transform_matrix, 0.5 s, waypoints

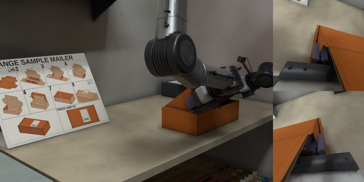R 228 -175 911, 85 21 -49, 21 -98 -5, 3. L 164 75 911, 81 21 -55, 29 -95 6, 2. Base. Camera -760 857 1193, 84 -51 -20, -52 -85 -1
right matrix: 0.484 0.211 0.849 0.228 0.062 -0.976 0.207 -0.175 0.873 -0.047 -0.486 0.911; gripper: 0.003
left matrix: 0.512 0.292 0.808 0.164 0.208 -0.955 0.213 0.075 0.834 0.060 -0.549 0.911; gripper: 0.002
base: 0.000 0.000 0.000

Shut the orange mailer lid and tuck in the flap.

right matrix: 0.513 0.210 0.833 0.228 0.063 -0.976 0.208 -0.176 0.856 -0.054 -0.514 0.910; gripper: 0.020
left matrix: 0.481 0.293 0.826 0.164 0.198 -0.955 0.223 0.075 0.854 0.057 -0.517 0.910; gripper: 0.020
